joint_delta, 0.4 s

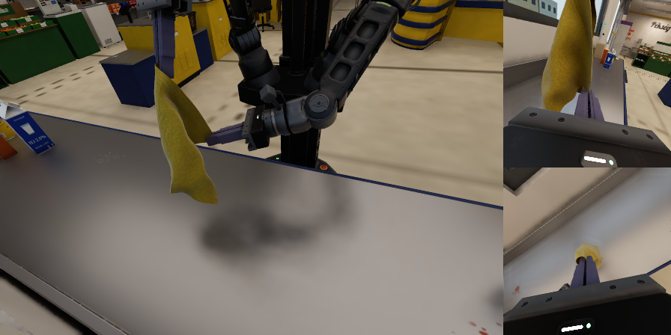R joints -44 46 -44 45 4 79 31, 671 -73 1187, 40 -4 -92, -33 -94 -11, 2. L joints 12 43 15 93 67 47 -128, 633 -36 1010, 29 -92 -26, -95 -30 0, 2. Torso joints 540. Camera 1010 270 1329, -65 -36 -67, -40 91 -10

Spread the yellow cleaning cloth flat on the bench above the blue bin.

R500500500500500500500498 L500500500500500500500498
